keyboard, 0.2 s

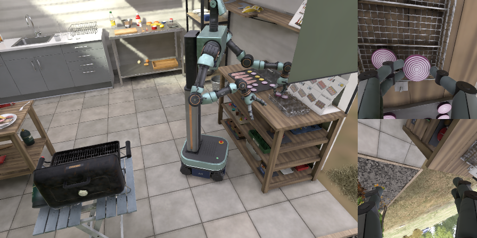R 497 909 1317, 55 82 -17, 68 -32 66, 126, tips 0 -75 146, 12 74 147, -12 74 147. L 794 1007 1716, -14 99 -2, -97 -14 -20, 46, tips 0 32 145, 12 -32 147, -12 -31 146. Base. Camera 1870, -3 58 81, 100 6 0

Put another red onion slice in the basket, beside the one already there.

L> a2 f19 s1 x15
